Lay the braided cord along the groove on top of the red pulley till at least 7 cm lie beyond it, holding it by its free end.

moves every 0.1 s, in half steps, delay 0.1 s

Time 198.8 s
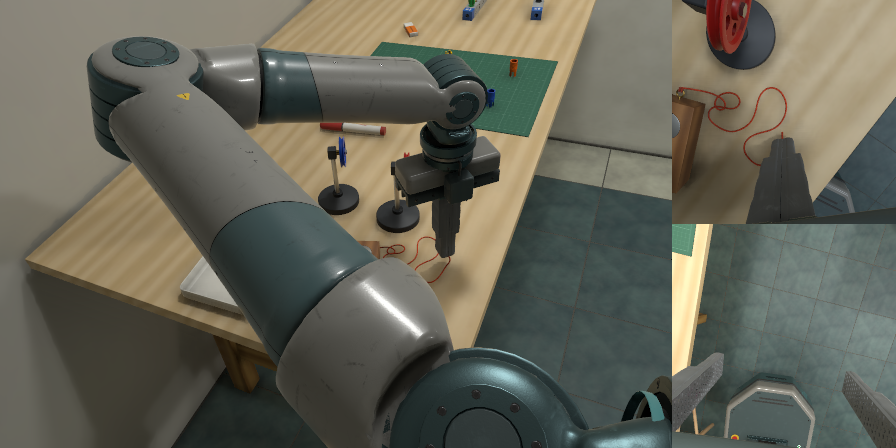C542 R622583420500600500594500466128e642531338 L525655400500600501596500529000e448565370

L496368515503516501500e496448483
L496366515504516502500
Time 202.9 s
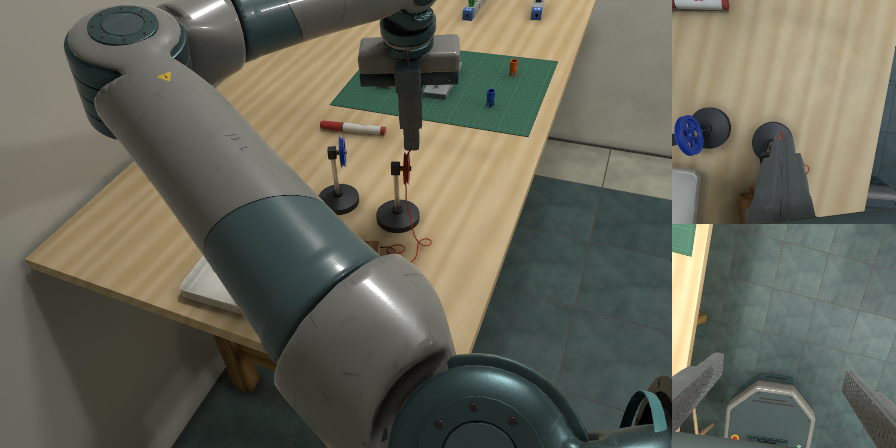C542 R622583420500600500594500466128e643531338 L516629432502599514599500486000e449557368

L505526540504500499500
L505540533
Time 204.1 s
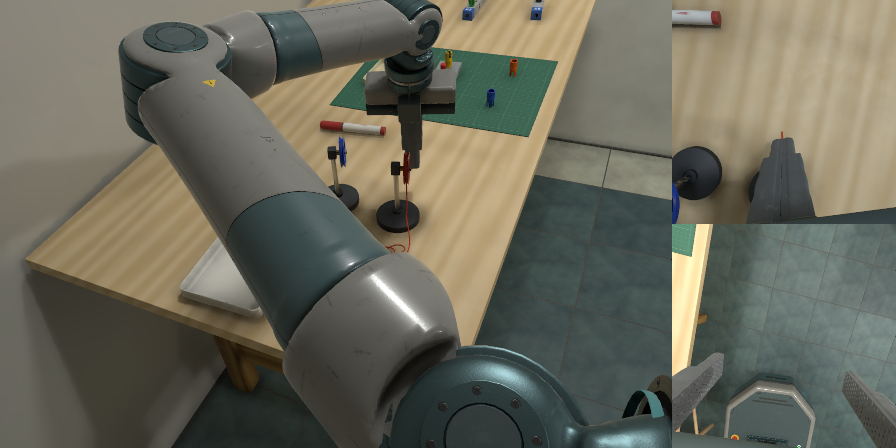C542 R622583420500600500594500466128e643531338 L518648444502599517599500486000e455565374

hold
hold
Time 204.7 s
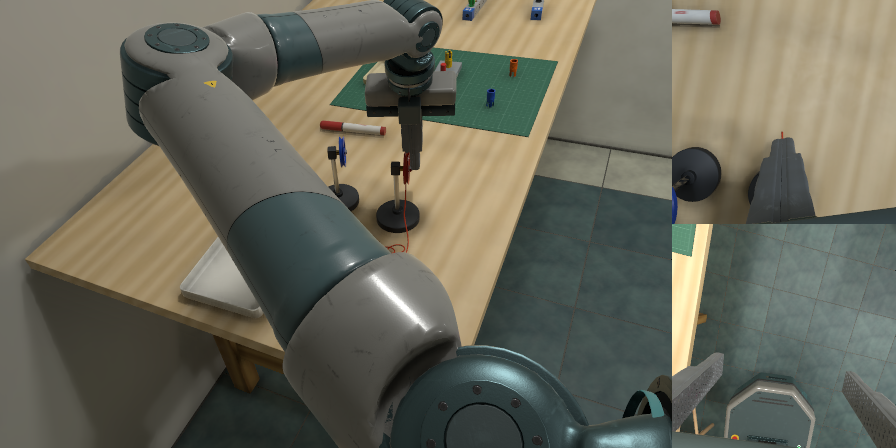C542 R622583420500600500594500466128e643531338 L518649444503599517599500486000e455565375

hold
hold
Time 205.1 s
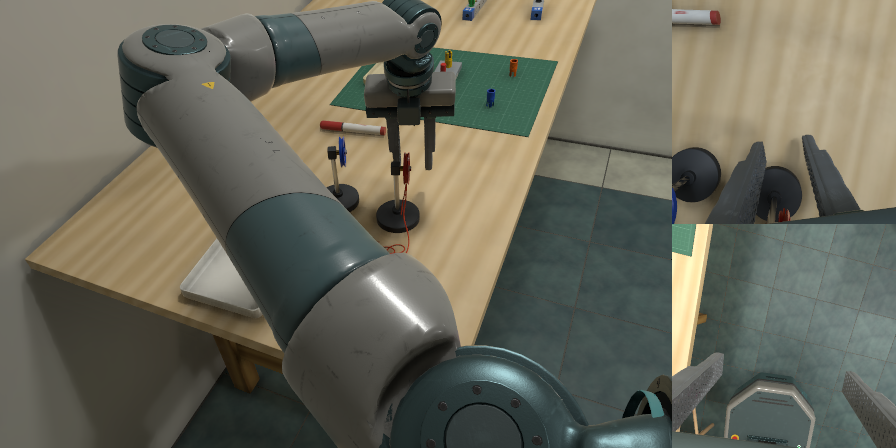C542 R622583420500600500594500466128e643531338 L518649444503598517599499486040e455565374

L501474494
L499454491
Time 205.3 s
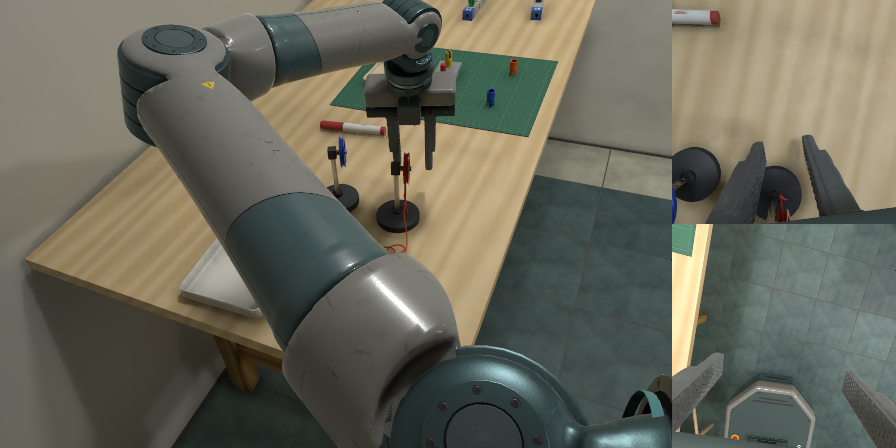C542 R622583420500600500594500466128e643531338 L518648443503598517599499486040e455565374

L498432487498500501500e501470494
L499406484
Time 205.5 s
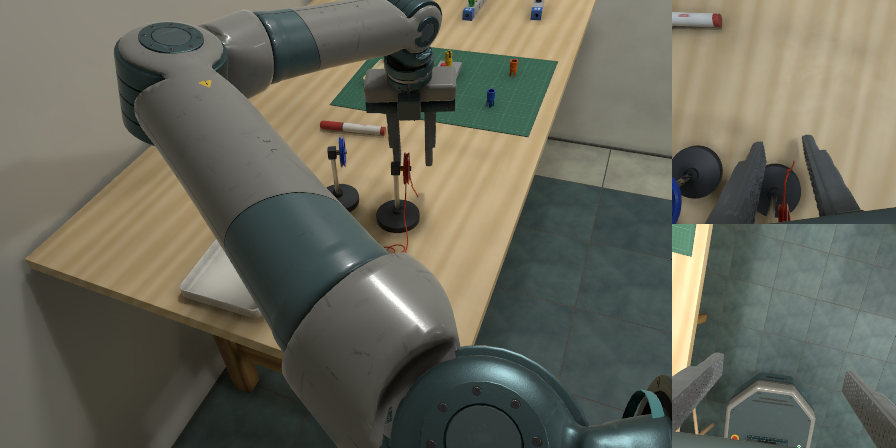C542 R622583420500600500594500466128e643531338 L518646443503598517599499486040e454564374

L499386481
L501376480498500501500
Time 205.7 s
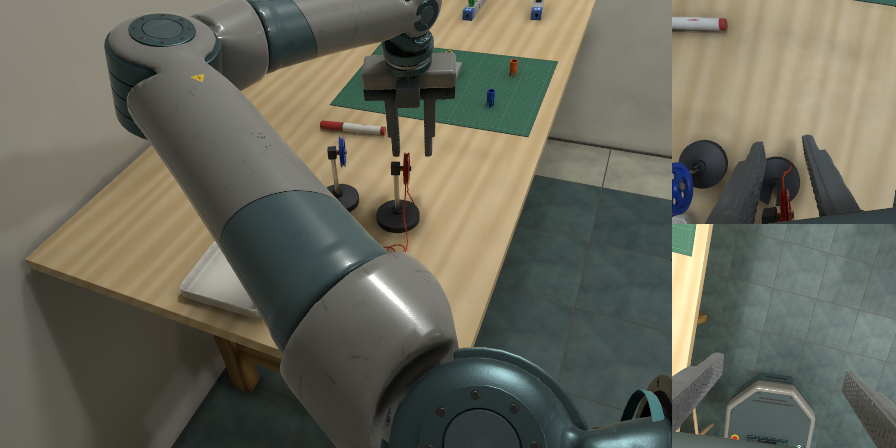C542 R622583420500600500594500466128e643530338 L517639442503599517599500486040e453561373

L498376479
L498386479e506458491
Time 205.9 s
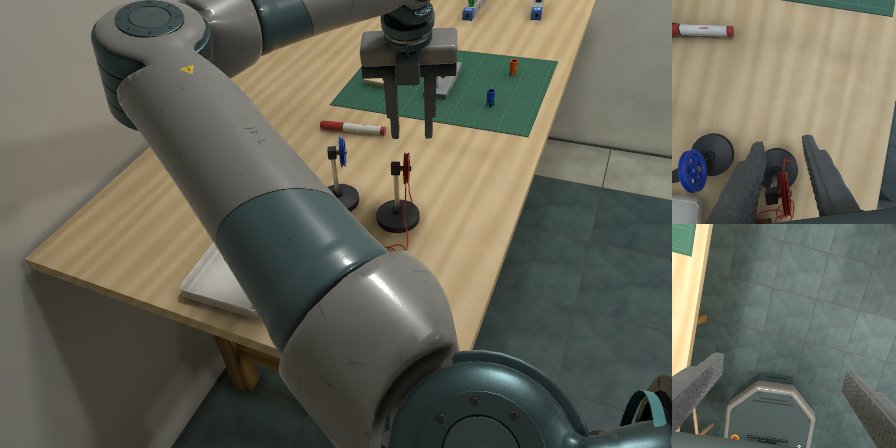C542 R622583420500600500594500466128e643530338 L517629441503599517599500486040e453557371

L499402484498500501500e509458492
L500426486
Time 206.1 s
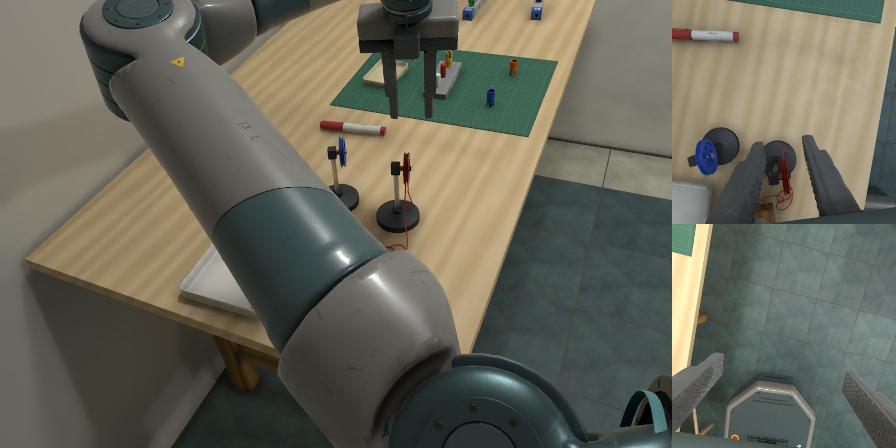C542 R622583420500600500594500466128e643531338 L517619439503599516599500486040e452554370

L500450490
L500472493
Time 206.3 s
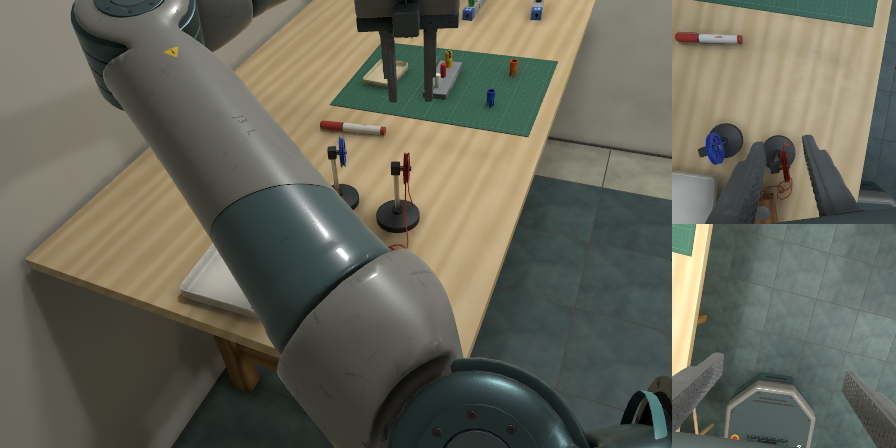C542 R622583420500600500594500466128e643531338 L517611438503599516599500486040e453550369

hold
hold
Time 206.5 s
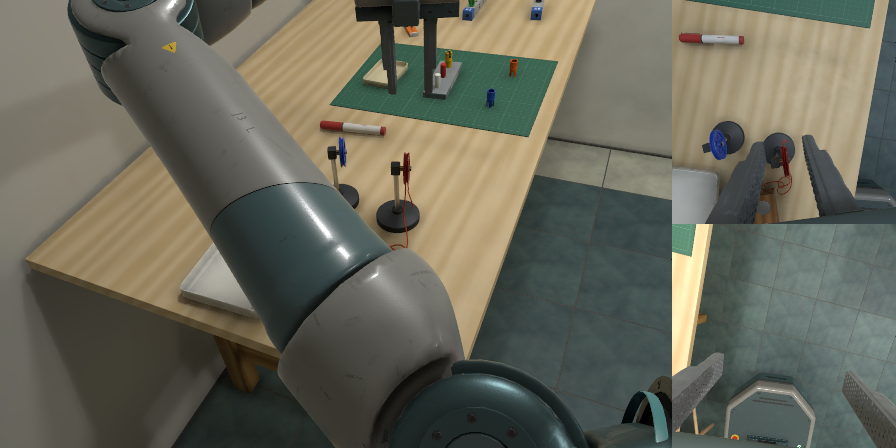C542 R622583420500600500594500466128e643531338 L517609438502599516599500486040e453549369

hold
hold
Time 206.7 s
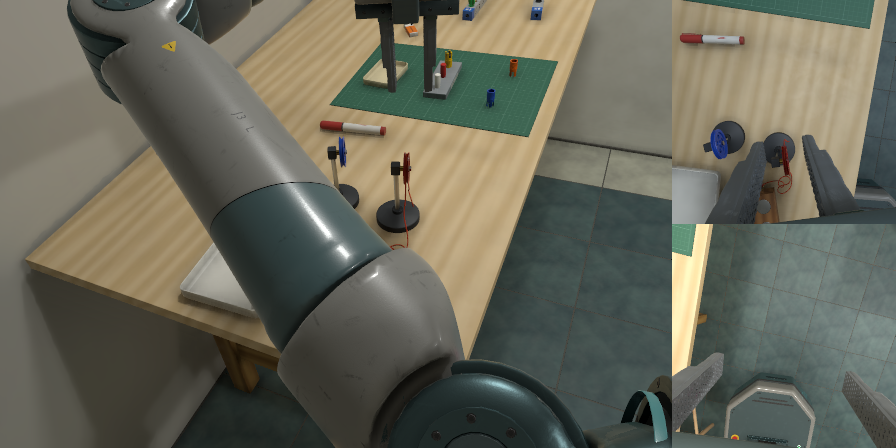C542 R622583420500600500594500466128e643531338 L517608438502599516599500486040e453549369

hold
hold
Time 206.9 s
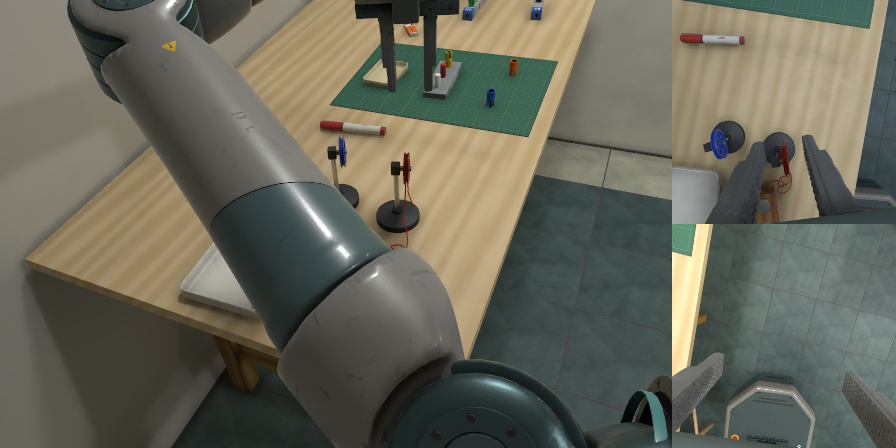C542 R622583420500600500594500466128e643531338 L517608438502599516599500486040e453549369

hold
hold
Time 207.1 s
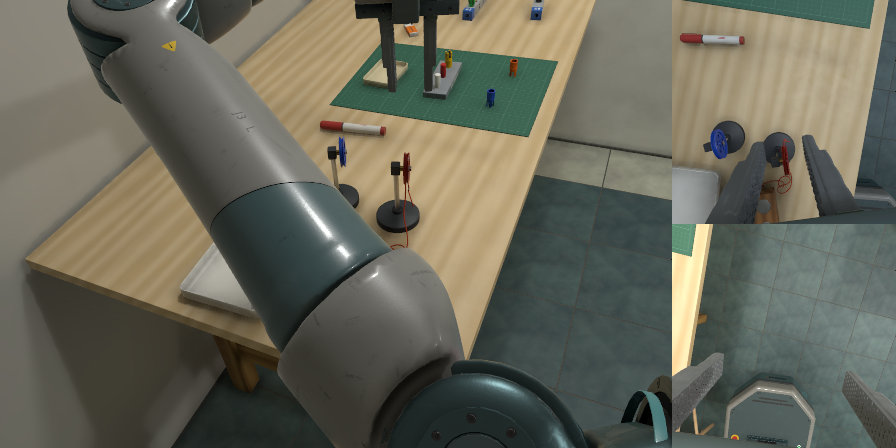C542 R622583420500600500594500466128e643531338 L517608438502599516599500486040e453549369

hold
hold
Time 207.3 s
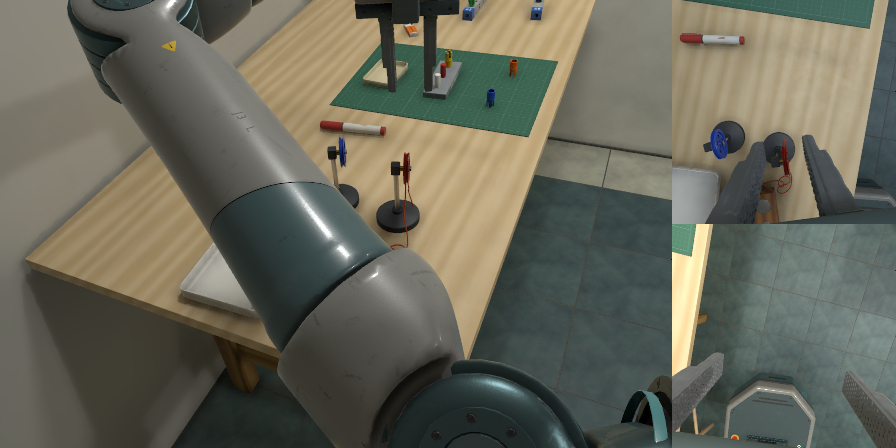C542 R622583420500600500594500466128e643531338 L517608438502599516599500486040e453549369

done
